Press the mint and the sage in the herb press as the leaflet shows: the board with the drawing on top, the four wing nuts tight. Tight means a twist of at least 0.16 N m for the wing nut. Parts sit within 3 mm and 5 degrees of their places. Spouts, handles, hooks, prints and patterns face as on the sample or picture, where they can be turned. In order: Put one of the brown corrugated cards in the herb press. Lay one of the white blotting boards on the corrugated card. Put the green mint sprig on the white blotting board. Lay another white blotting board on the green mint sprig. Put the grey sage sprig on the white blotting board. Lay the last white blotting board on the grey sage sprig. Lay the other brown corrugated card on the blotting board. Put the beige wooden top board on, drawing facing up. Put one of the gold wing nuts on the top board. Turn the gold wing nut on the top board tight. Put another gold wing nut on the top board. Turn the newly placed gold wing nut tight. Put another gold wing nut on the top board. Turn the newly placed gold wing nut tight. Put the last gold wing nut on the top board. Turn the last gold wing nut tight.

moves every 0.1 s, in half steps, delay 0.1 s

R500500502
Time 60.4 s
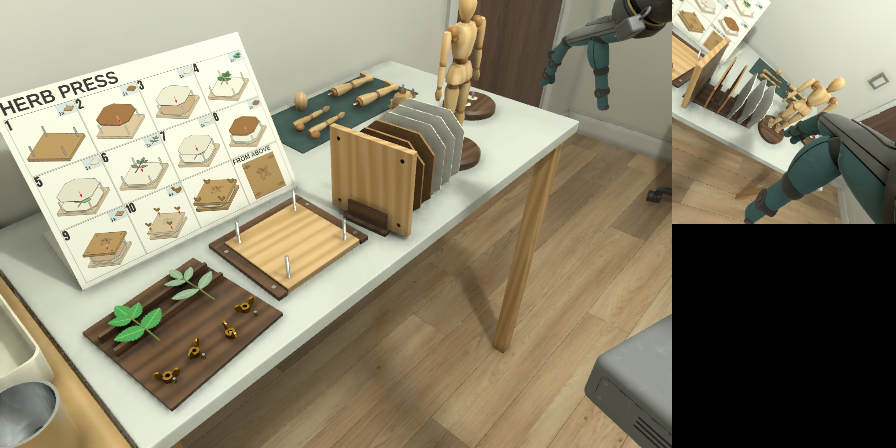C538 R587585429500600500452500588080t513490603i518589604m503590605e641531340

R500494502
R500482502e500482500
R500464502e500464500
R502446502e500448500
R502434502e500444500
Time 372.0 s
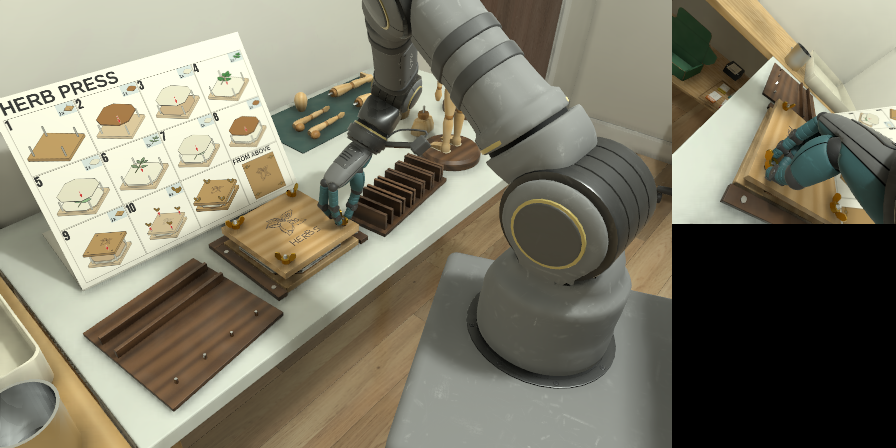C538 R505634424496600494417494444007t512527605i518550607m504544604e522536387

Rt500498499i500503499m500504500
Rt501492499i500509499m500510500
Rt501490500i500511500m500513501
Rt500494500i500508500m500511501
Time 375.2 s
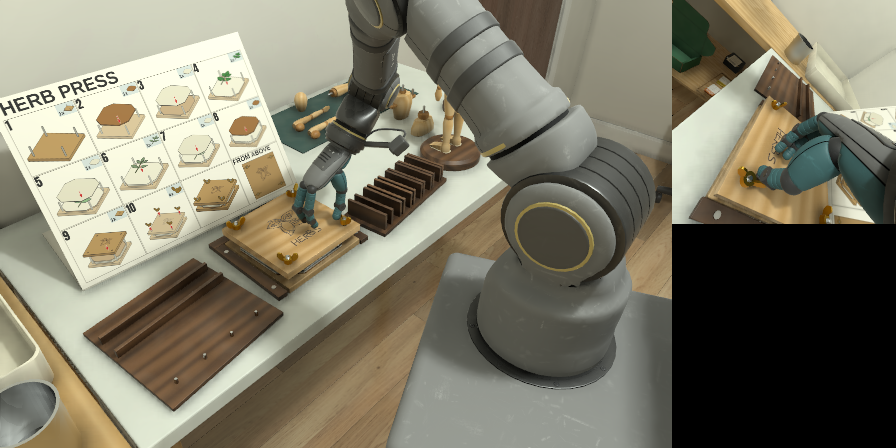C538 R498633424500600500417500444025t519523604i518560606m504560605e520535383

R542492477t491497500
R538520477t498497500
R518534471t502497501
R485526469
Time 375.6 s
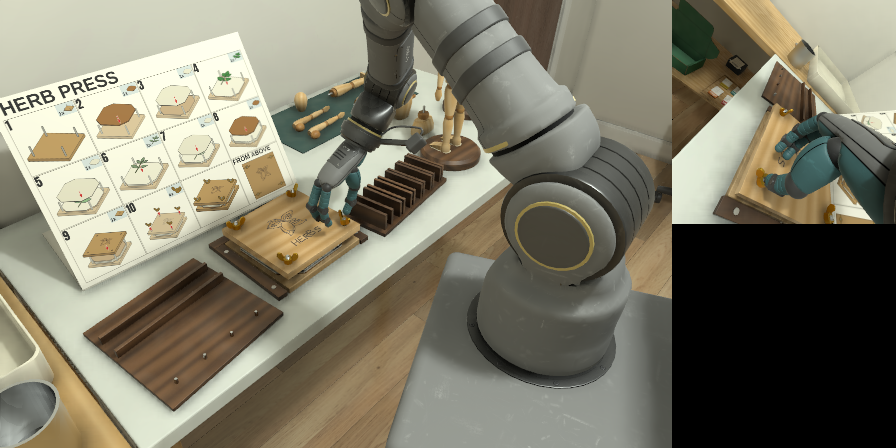C538 R503632421499600500417500444027t510520604i518560606m504560605e522531381

R448508474
R440498503t502501500
R458502545t500506499
R487496561t497508499
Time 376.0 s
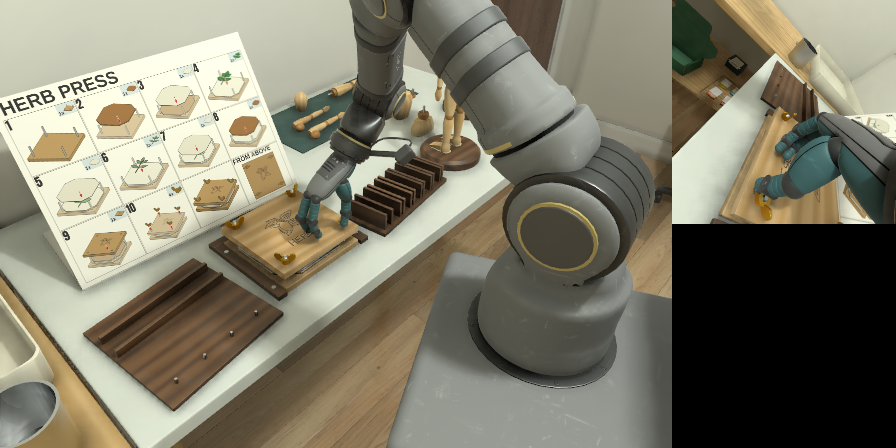C538 R498634418500600500417500444036t519511605i518560606m504560605e520532380

R508478547t490508499
R525470514t488502499
R536474483t489499499e512474481
R539496471t493497500
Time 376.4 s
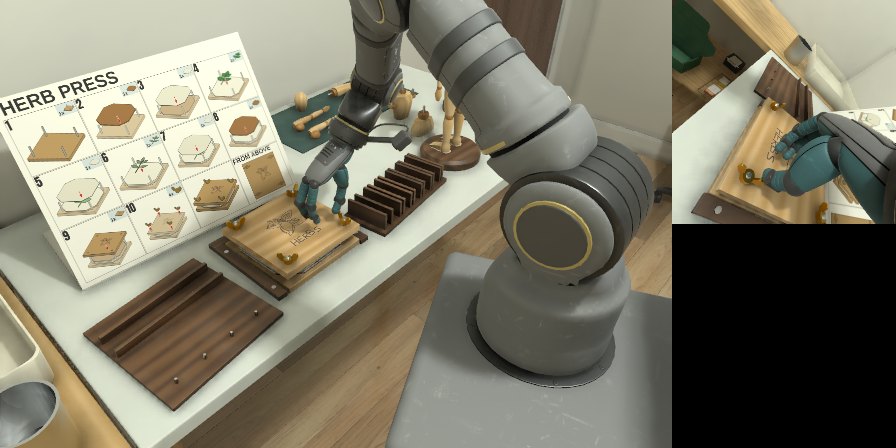C538 R499631424500600500417500444025t513522604i518560606m504560605e521533383

R534526475t499497501
R510536475t502497501
R473520468t503498501
R446504479t504500500
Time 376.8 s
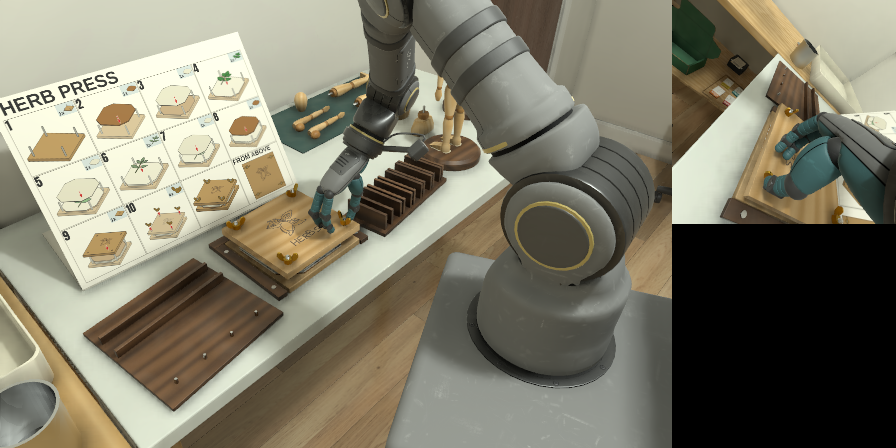C538 R504634420500600500417500444031t510517604i518560606m504560605e521532382

R441502515
R462500547t501508499
R497490560t495510499
R517480542t489510500
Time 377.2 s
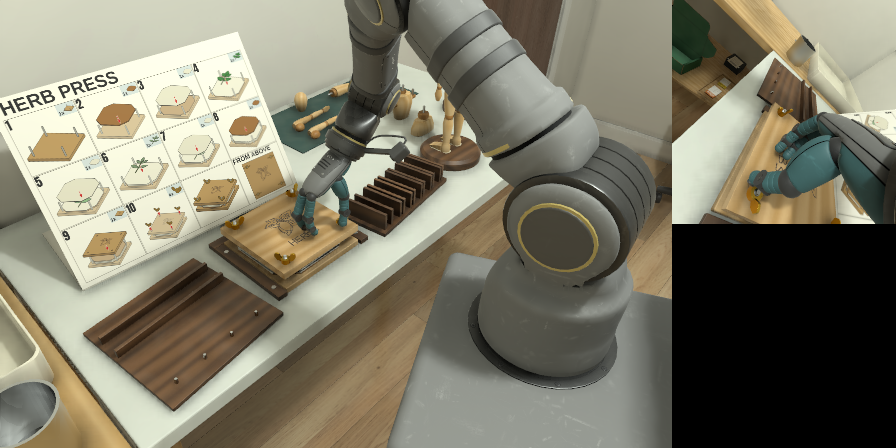C538 R497634421500600499417500444033t528514604i518560606m504560605e519533381

R521474508t482505500
R515476483
R508484481t486498500
R503492488t495497500
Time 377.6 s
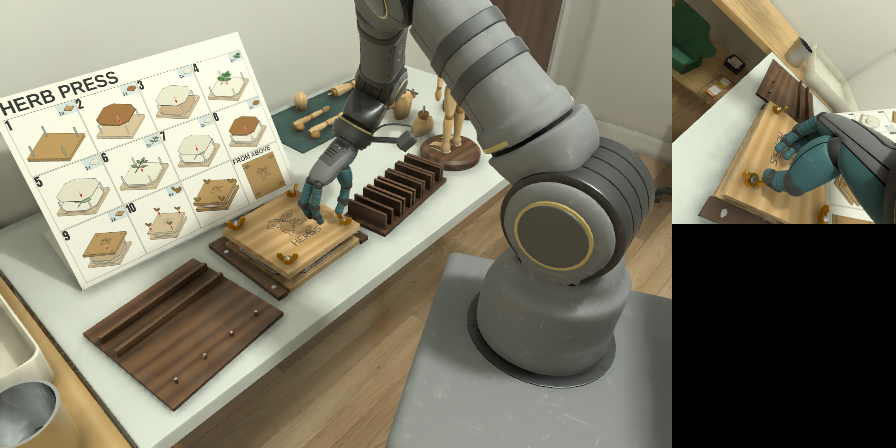C538 R500631422500600500417500444025t512523604i518560606m504560605e521532382

Rt501496501
hold
Rt503497501
hold
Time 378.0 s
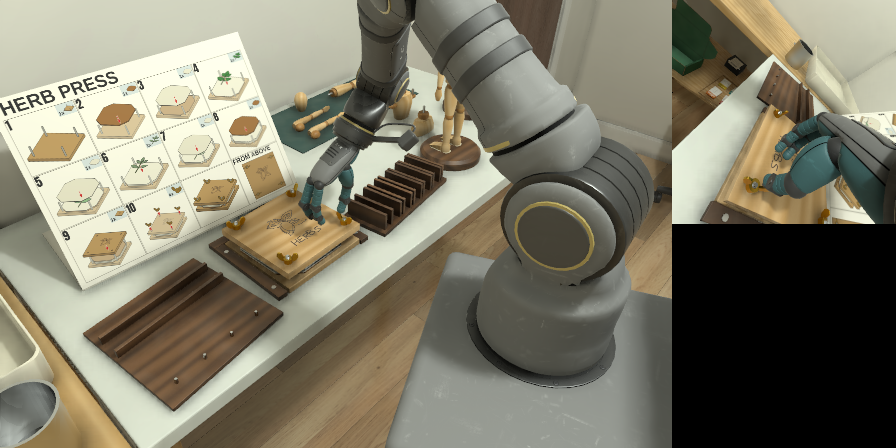C538 R500630421500600500417500444029t512519605i518560606m504560605e522531381

hold
R522510504500498498500
R538520505500496498500
R531528489500492498500e495512508
R505528468500492500500e488506495
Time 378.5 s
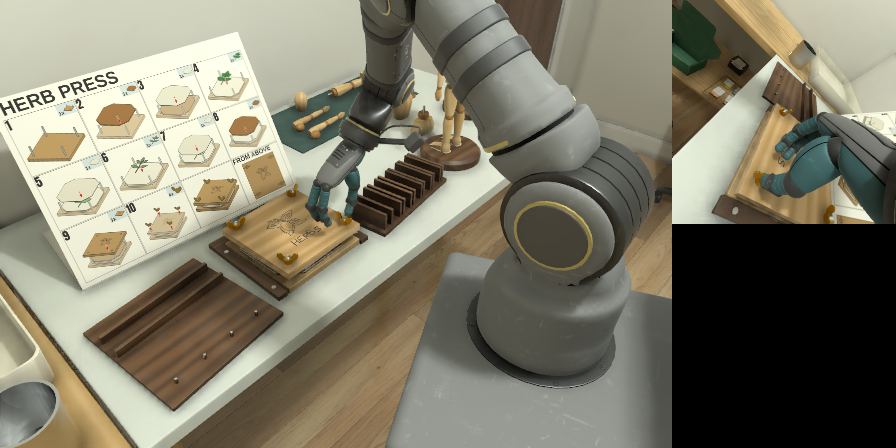C538 R504632422500600500418500443030t512518605i518560606m504560605e522531382

R467514465500492500500
R444500479500492500500
R449498516500492500500t501504499
R466502547500492500500t498507499
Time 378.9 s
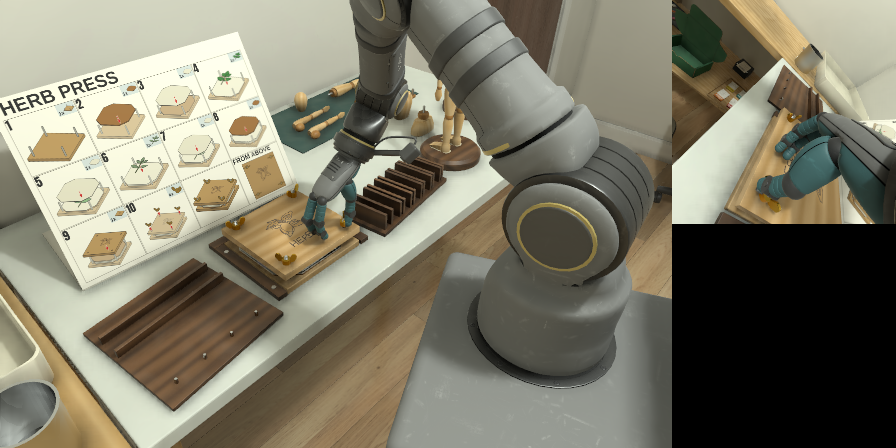C538 R500634417501600500421501439036t516512605i518560606m504560605e520532381

R495496558500492500500t494509499
R514484547500490502500t490507499
R521470516502490502500t485501500
R524466482502490500500t487497501
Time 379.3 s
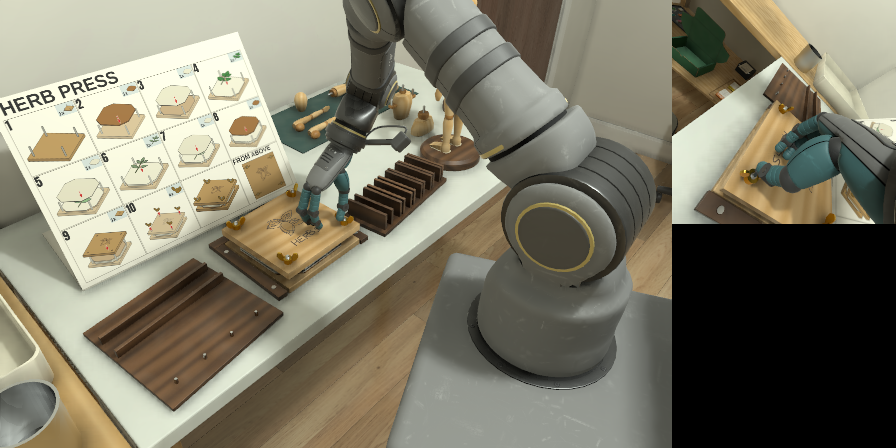C538 R499633424501600499423500436023t524524603i518560606m504560605e519536384

R532488477502490500500t485495501
R540520483500490500500t492496500
R526534480498490500500t499497500
R499530468498492500500t503498500e486506495
